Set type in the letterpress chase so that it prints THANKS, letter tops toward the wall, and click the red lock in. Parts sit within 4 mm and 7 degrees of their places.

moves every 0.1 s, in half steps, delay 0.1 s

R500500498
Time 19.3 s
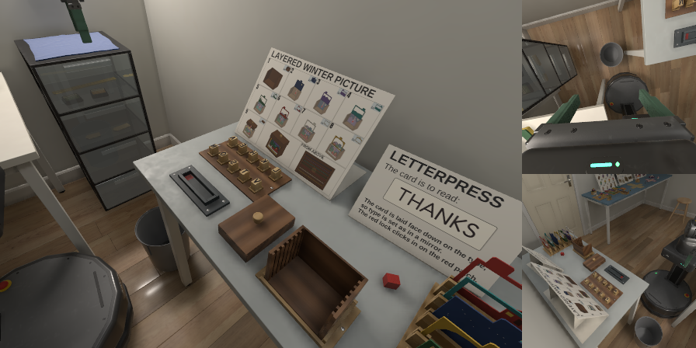C542 R387553438500600500557500418110e340457368

R505504493500510500500
R514510484500524500500
R524518474500540500500
R531524467500554500500
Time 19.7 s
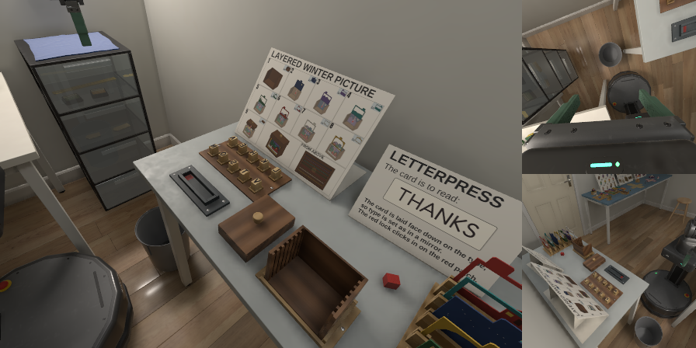C542 R389555436500600500546500411110e340457368

R535528464500562500500
R532528462500564500500
R533526464502564500500
R534528462500564500500
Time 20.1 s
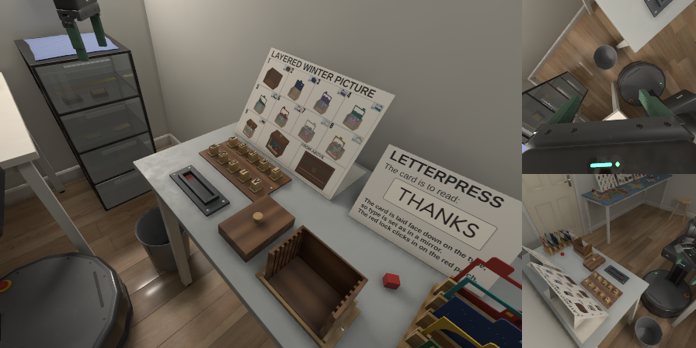C542 R396561429500600500501500400110e343458367

R535528464500564498500
R535528464500564498500
R533526464500564500500
R533526464500562500500
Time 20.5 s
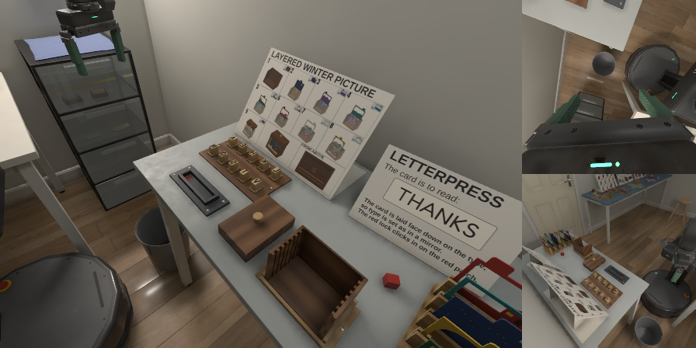C542 R404567421500600500454500411110e347458368

R527522469500552500500
R519516479500536498500
R510508488500520498500
hold
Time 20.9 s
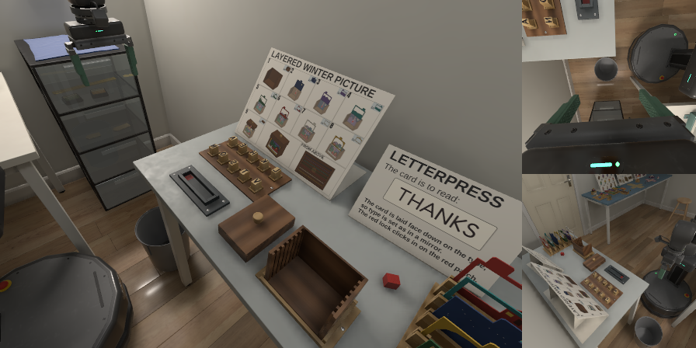C542 R409572416500600500427500432110e350459368

hold
hold
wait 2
R497498496
hold
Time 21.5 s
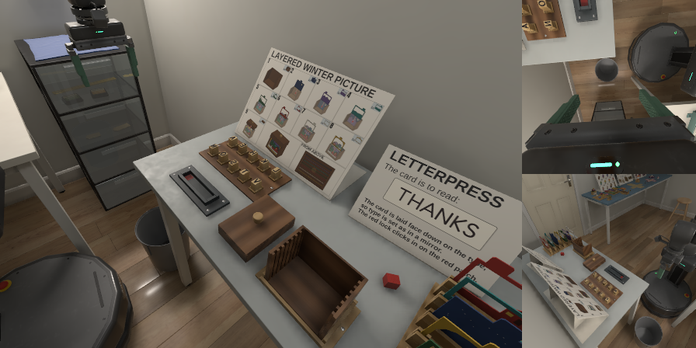C542 R409572415500600500426500433110e350459368

hold
hold
B501499500
B505495500
B513487500
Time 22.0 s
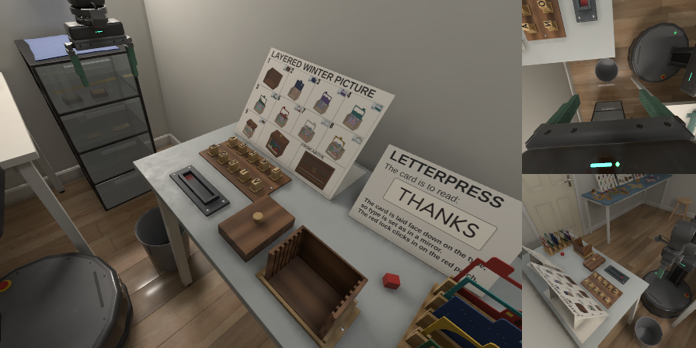C542 R409572415500600500426500433110e351459368

B522478500
B530470500
B536463500
B541458501
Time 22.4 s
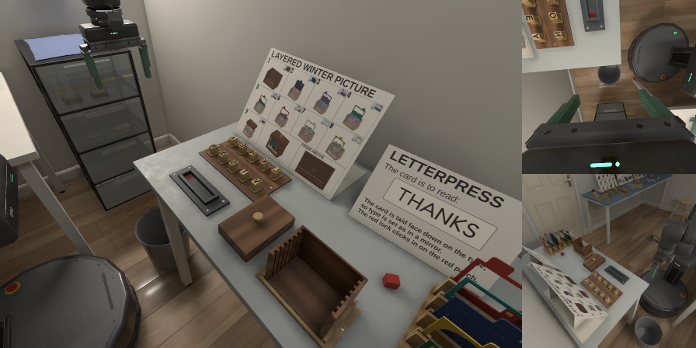C542 R424572412501600500426501433110e368459365

B544456501
B545455500
B544456500
B541459500
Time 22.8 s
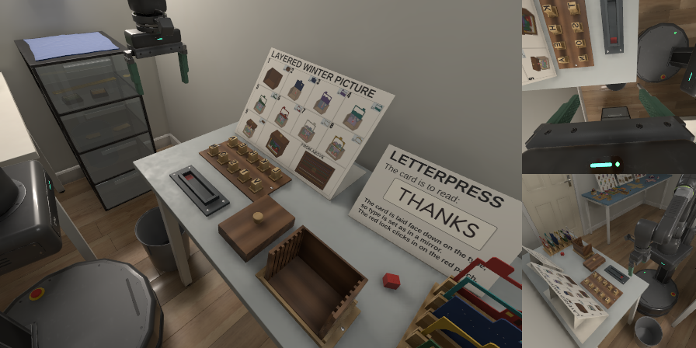C542 R447572408500600500426500433110e389459361

B536463500
B530469500
B523477500
B515486500
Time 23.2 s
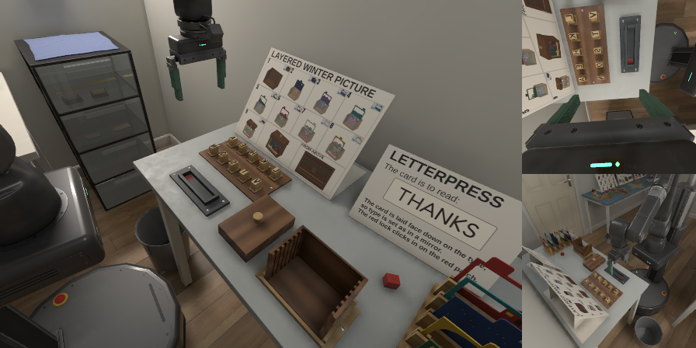C542 R470572404500600500426500433110e411459357

hold
hold
hold
hold
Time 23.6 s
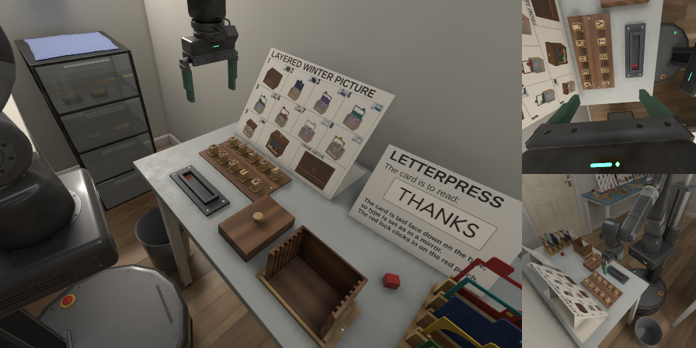C542 R475572403500600500426500433110e416459356

hold
hold
hold
R505510493500500500460
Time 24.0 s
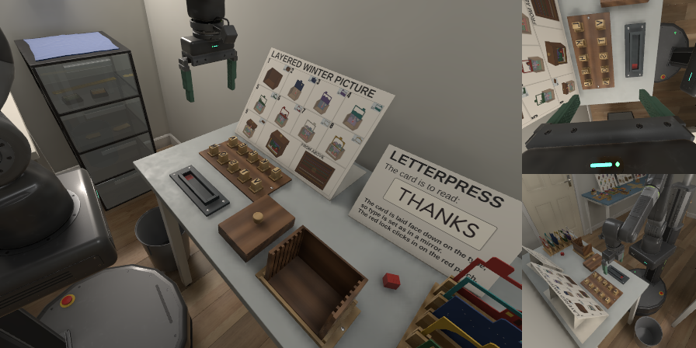C542 R475572403500600500426500433110e416459356

R514522486500500500460
R527542477500500500460
R536558470500500500460
R545570462500500500465
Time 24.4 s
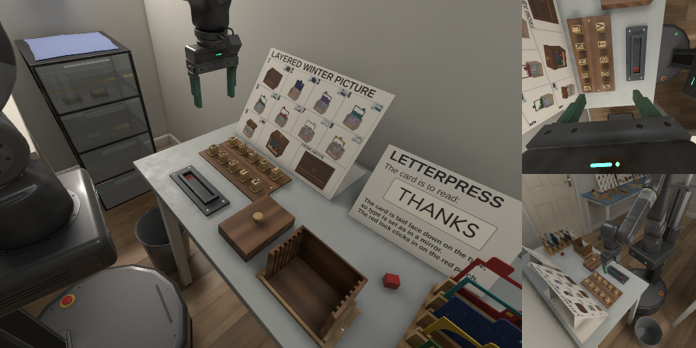C542 R478577400500600500426500433076e420460358

R548576458
R548580458
R546580460
R541578463
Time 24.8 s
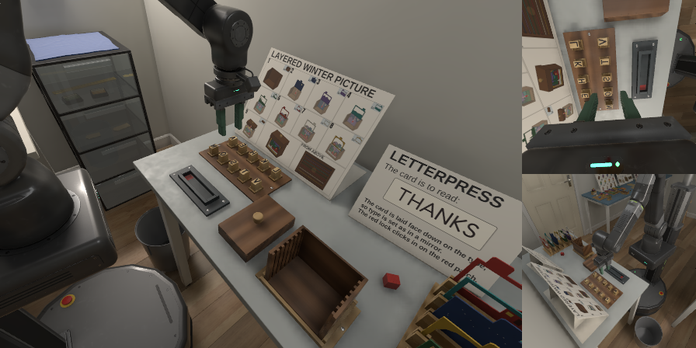C542 R490596391500600500426500433041e437469365

R534574470
R523564478
R512552488
R503534493
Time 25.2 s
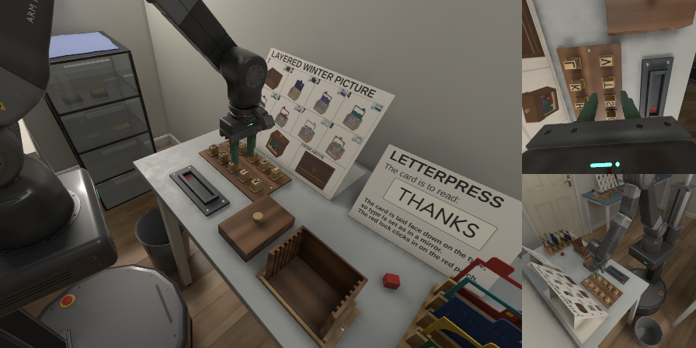C542 R496610386500600500426500433041e447475369

R500522498
hold
hold
hold
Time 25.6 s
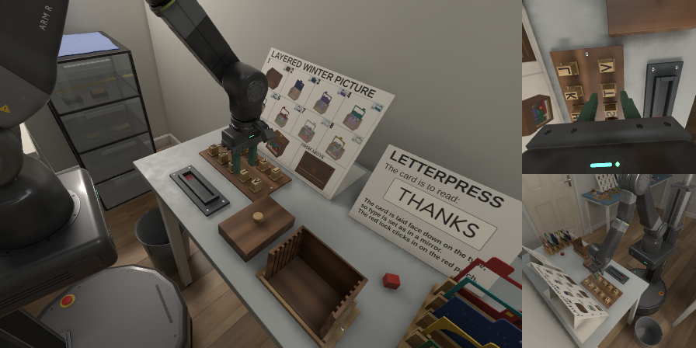C542 R497616385500600500426500433041e450478371

hold
hold
R498512498
R498526498
R498528500
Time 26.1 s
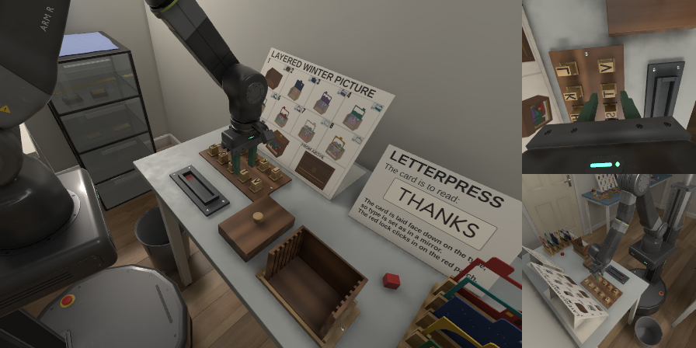C542 R497618385500600500426500433041e451479371

R498520500
R498510498
hold
hold
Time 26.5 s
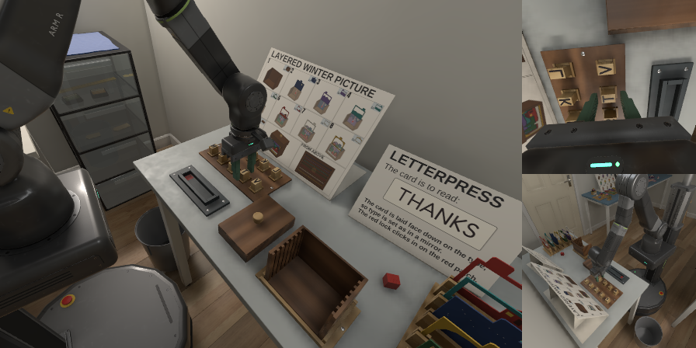C542 R497622385500600500426500433041e453482373

hold
R498498500500500500460
hold
hold
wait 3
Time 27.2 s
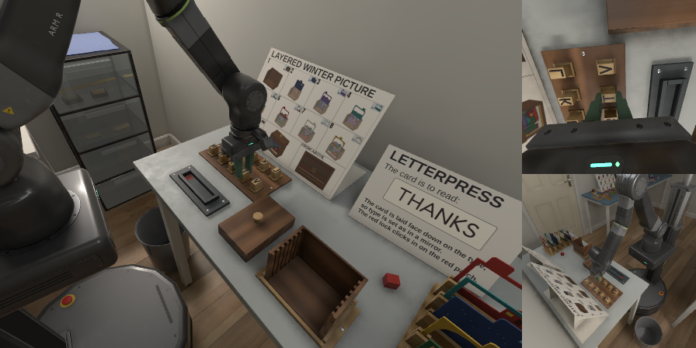C542 R497621385500600500426500433023e453482373

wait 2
R500492498
R500480498
R493464495
R481450485
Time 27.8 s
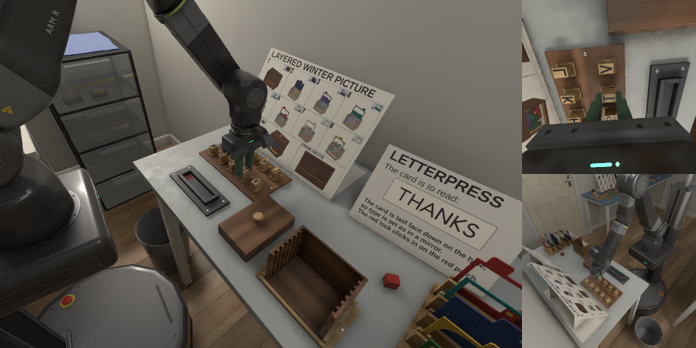C542 R497619385500600500426500433023e452480372

R465454469
R443476450
R434494442
R436502442
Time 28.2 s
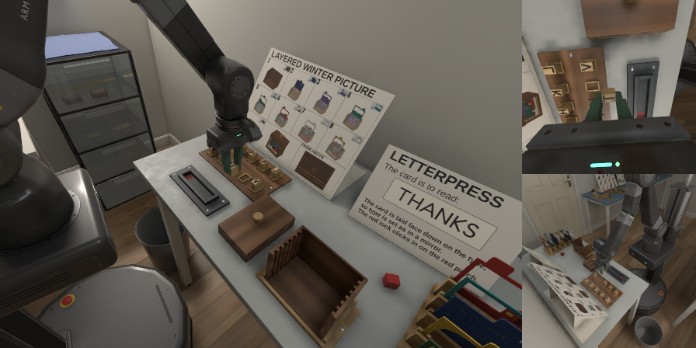C542 R487611377500600500426500433023e444473366

R443504448
R455502459
R467500471
R479500481
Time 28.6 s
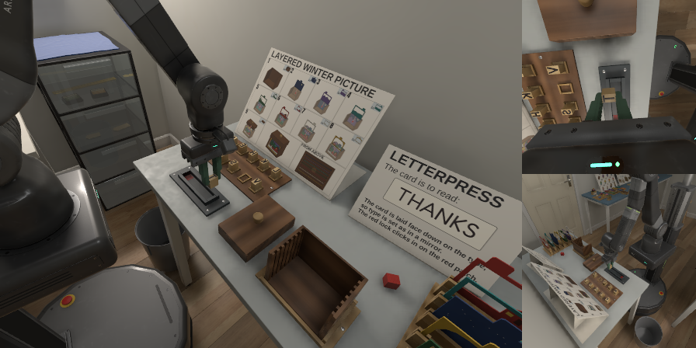C542 R476612367500600500426500433023e440469361

R486500490
R493500495
hold
hold
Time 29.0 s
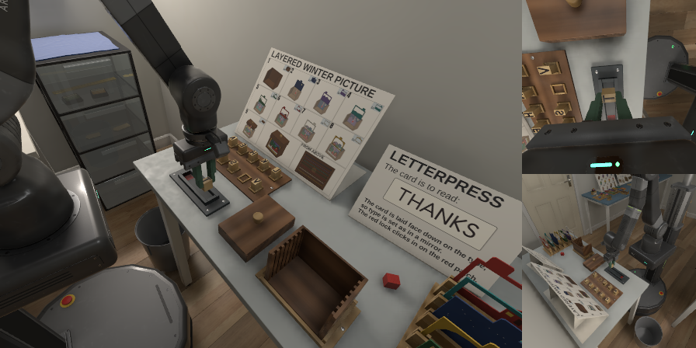C542 R474612365500600500426500433023e439468361

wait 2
R500510500
R500520500
R500526500
R498526500
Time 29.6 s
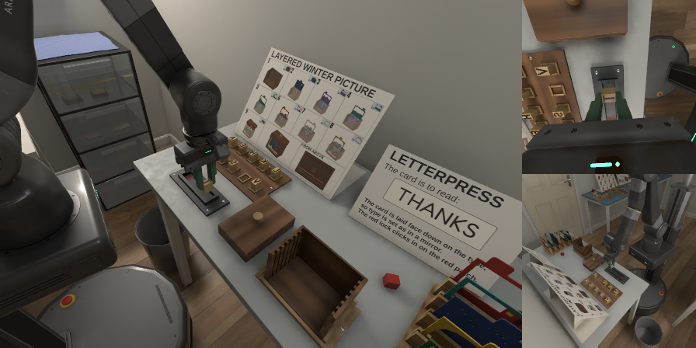C542 R474614365500600500426500433023e441469362

R498524500
R500520498
R501514496
R501510496
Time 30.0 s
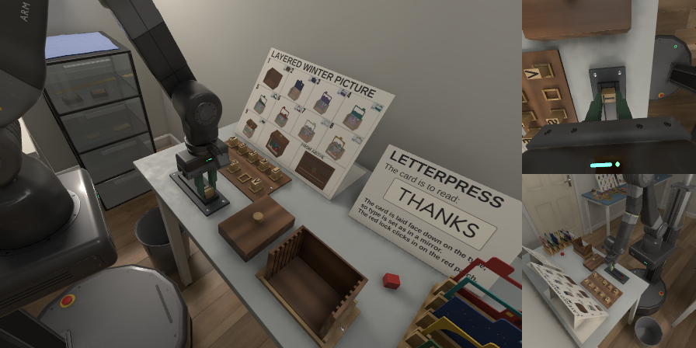C542 R474620365500600500426500433023e446473365

hold
R500502498
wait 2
R500502498500500500518
hold
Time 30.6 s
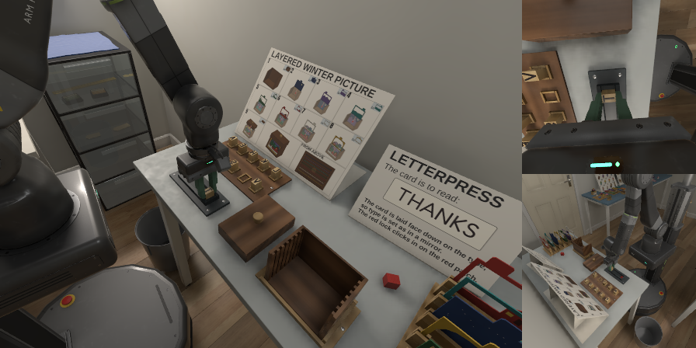C542 R475621365500600500426500433023e447474366

hold
hold
hold
hold
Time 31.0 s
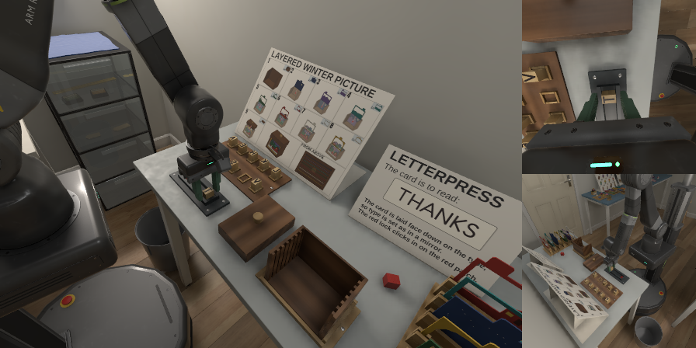C542 R475621365500600500426500433041e447474366

R498492498
R498478500
R508466513
R524462539
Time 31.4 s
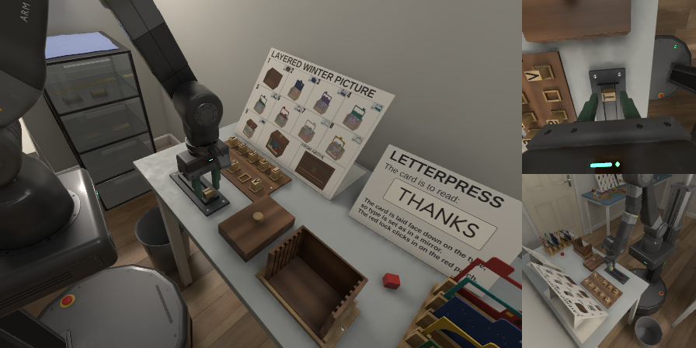C542 R475618365500600500426500433041e446473364

R539474563
R551490579
R557500588
R557504590
